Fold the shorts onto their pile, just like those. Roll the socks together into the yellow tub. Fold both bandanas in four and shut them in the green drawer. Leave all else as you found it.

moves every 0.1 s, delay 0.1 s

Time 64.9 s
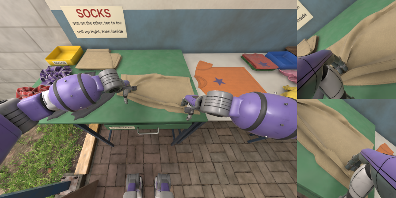C555 R546615310500599490500510599073t515503624i521591625m504591625r488591622e613551256 L467615334500600490500490400073t515497625i521410626m504409626r488409622e401562276 E500555

R499501484 L502500482
R499500490 L501500488
Ri500499500
hold
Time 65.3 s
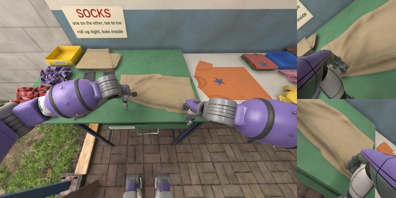C555 R546615304500599490500510599073t515503624i521591625m504591625r488591622e615551253 L468615327500600490500490400073t515497625i521410626m504409626r488409622e399563274 E500555

hold
R500500493 L502498499
R500500488 L504496498
R501500487i499499501 L506496497
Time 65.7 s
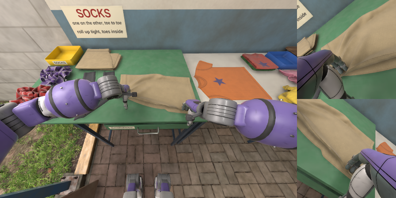C555 R546614303500599490500510599073t515503624i521591625m504591625r488591622e615551252 L468615327500599490500490401073t515497625i521410626m504409626r488409622e400563274 E500555

R502500490 L507498497
R502500494 L509499495
R503498497500499500500 L511500493
R505495500500494500500i501500499 L514501492
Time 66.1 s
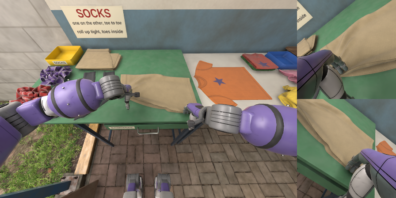C555 R547614298500599490500510599073t515503624i520590626m504591625r488591622e616550250 L471613325500600490500490400073t515497625i521410626m504409626r488409622e401564275 E500555

R506492504500488500500 L516501491
R509488507500485500500 L518501490
R511484509500485500500i500501500 L519501490e514505507
R511484510500485500500 L519500490e514504508
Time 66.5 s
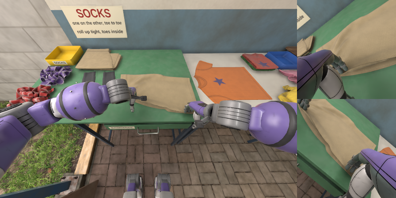C555 R549611300502599490485510598073t515503624i521590625m504591625r488591622e619544247 L478614321500599490500490401073t515497625i521410626m504409626r488409622e406567277 E500555

R511486510500485500500t500501500i500499500m500498500r500499500 L519500490
R511489509500485501500 L518501491
R511490509501484501500t500502500i500498500m500497500r500498500 L518501491
R511491509501483501500r500498500 L518501491
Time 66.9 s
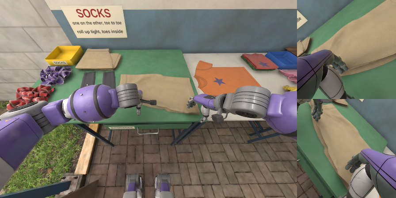C555 R554605304504599490463510592071t515503624i521590625m504590625r488591622e621537242 L486614317500600490500490400073t515497625i521410626m504409626r488409622e412570280 E500555

R511492508501484502500t500503500i500497500m500498500r500498500 L518500492
R512492508501484502500t500505500i500497500r500498500 L519500493
R512492509501483501500t500503500m500498500r500498500 L519500492
R512493509501483501500t500505500i500497500r500498500 L518500492
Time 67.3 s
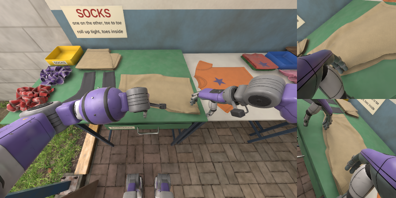C555 R559601308503600493441508580065t515507624i521587625m504587625r488588622e622534239 L494614313500599490500490401073t515497625i521410626m504409626r488409622e420573282 E500555

R512494508501483501500t500501500m500497500r500498500 L518500493e517502505
R512494508502484501500m500498500r500498500 L520500493e519502506
R512494509502483502500t500501500i500498500m500498500r500498500 L522500492e521504505
R512495509501483502500t500504500i500498500r500498500 L523501491e522505503
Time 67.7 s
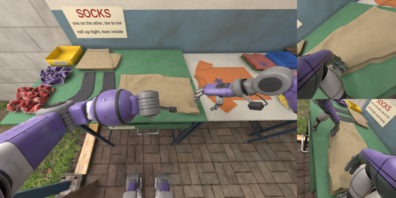C555 R564598312503600496423505563060t515510624i521584625m504585625r488586622e622533240 L503614310500600490500490400073t515497625i521410626m504409626r488409622e428574284 E500555

R512495509501483501500t500509500i500495500m500498500r500497500 L523500492e524504503
R512496509501484501500t500502500i500498500m500499500 L522500493e522504502
R513497509501483501500t500506500i500496500m500497500r500497500 L520500493e520503501
R513498509501483501500t500498500i500500501 L514500495e514502501
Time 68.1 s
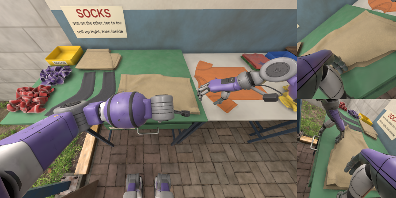C555 R570596316501600498409502542051t515515624i521580625m504583625r488583622e622534243 L513614307500599490500490401073t515497625i521410626m504409626r488409622e438576285 E500555

R512499508501484501500i500501500 L510500496t500499500i500501500m500501500r500501500e509501501
R507500505501491501500i500501500 L504497499501504500500t500497500i499500500
R502500502501497500500 L501493500501508500500t501490500i500504500m500503499r500502500
L498490501501510499500t501500500i500499500m500500499r500502500
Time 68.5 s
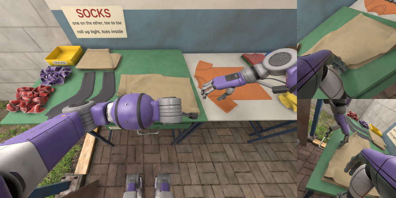C555 R574595319499600500402499522051t515514624i521580625m504581625r488581622e620537248 L517614305499600491497491400071t515496625i521410626m504410626r488409622e442576285 E500555

L497485503502510499500t500493500i500504500m500503500r500503500
L494480504502510500500t499502500i500502500
L492477505501510500500t499500500i500500499r500502500
L489475507501510500500t500501500
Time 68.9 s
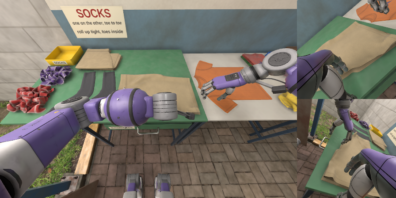C555 R574595319500600500402500521052t515514624i521580625m504581625r488581622e620537248 L516607306499600493482493402062t515490625i521413626m504413625r488412622e437573288 E500555

L488476507502509500500t500495500i500501500m500501500r500501500
L491485504501506500500t500501500e487488504
L497495501500502500500t500502500
Li500501500
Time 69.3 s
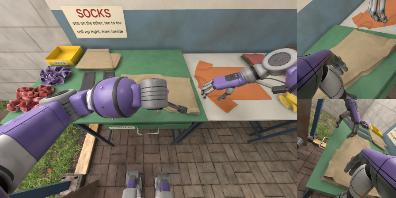C555 R574595319500600500402500522052t515514624i521580625m504581625r488581622e620537248 L511598309498600495470495405061t515489625i521413625m504414625r488414622e431567290 E500555

hold
B500500499
B503504491
B508510477
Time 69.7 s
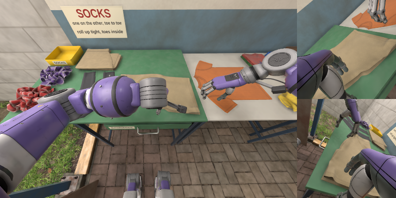C555 R574596319500600500402500522052t515514624i521580625m504581625r488581622e620537248 L511598309498600495470495405063t515492625i521414625m504414625r488414622e431567290 E500555

B513516461
B518521448
B522524438
B524527432
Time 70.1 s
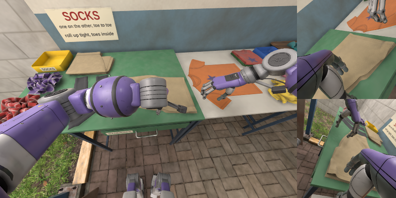C555 R574596319500600501402500522052t515514624i521580625m504581625r488581622e620537248 L511598309498600495470495405063t515492625i521414625m504414625r488414622e431567290 E500555

B523526433
B522525436
L500500500 B518521447
B514517457
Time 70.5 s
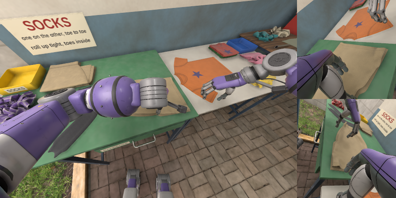C555 R574595319500600501402500522052t515514624i521580625m504581625r488581622e620537248 L511598309498600495470495405063t515492625i521414625m504414625r488414622e431567290 E500555

B509511472
B504504488
hold
hold
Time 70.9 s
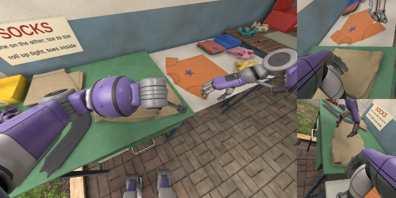C555 R574596319500600500402500522052t515514624i521580625m504581625r488581622e620537247 L511598309498600495470495405063t515492625i521414625m504414625r488414622e431567290 E500555

hold
hold
hold
hold
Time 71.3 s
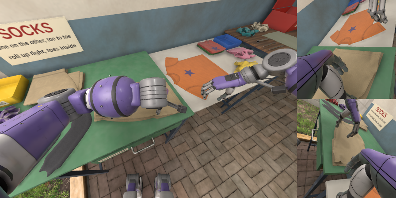C555 R574596319500600500402500522052t515514624i521580625m504581625r488581622e620537248 L511598309498600495470495405063t515492625i521414625m504414625r488414622e431567290 E500555

hold
R484500499500497500500 L484499503500504500500t500499500i500501500m500501500r500501500
R467500498500495500500 L468498506500508500500t500494500i500504500m500502500
R459500498500494500500 L460498507501510499500t500499500i500501500m500501500
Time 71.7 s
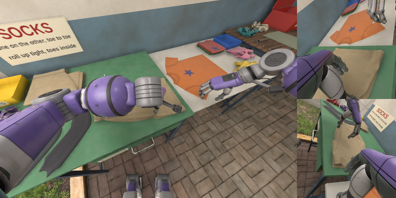C555 R569596319500600500402500519052t515514624i521580625m504581625r488581622e619537249 L506598310498600496466495406062t515491625i521415625m504415625r488414622e427566290 E500555

R460499498500494500500 L461499507500510499500t500494500i500504500m500503500r500501500
R462500497500494500500 L462498507500509500500t500502500i500499500m500501500e455484481
R463500497500494500500 L463498506500509500500i500499500r500501500e457481479
R461500498500493500500 L462498507500509499500m500499500
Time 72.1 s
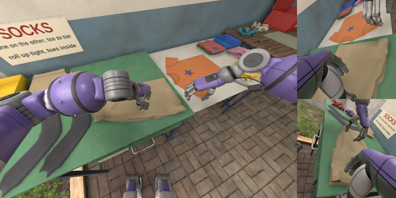C555 R552596317500600500400500510052t515514624i521580625m504581625r488581622e616541256 L490597313498600497453496412056t515488625i521417625m504417625r488415622e407561282 E500555

R461500498500493500500 L461498507500510499500t500501500r500501500
R462500497500494500500e486506522 L462498507500510500500
R462500497500494501500 L463498507501509500500t500499500i500501500m500501500r500501500
R462500498500494501500 L462498507501509500500t500497500i500502500
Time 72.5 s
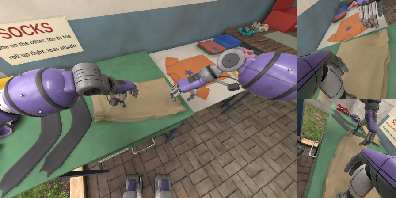C555 R535596317500600500400500500052t515514624i521580625m504581625r488581622e611545265 L473596316498600497440497420059t515490625i521416625m504416625r488416622e391553271 E500555

R462500498500494500500 L462499507500509499500t500499500i500501500r500501500
R461500497500494500500 L462498507500509499500t500496500i500503500m500502500
R462500497500493500500 L462498507500509500500t500500499i500501500m500501500r500501500
R463500498500494500500e476504523 L462498507500509500500
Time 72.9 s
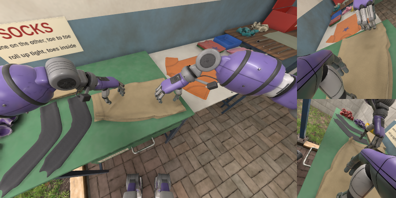C555 R518596315500600500400500490052t515514624i521580625m504581625r488581622e602548275 L456595319499600498429498429054t515487625i521419625m504418625r488417622e381545259 E500555

R461500498500494500500e474503523 L462499507500510500500t500501500
R462499498500494501500e473504521 L463499507501510500500
R462500497501494501500e472504519 L462498507501509500500m500501500r500501500
R462500497501494500500 L462498506500509500500
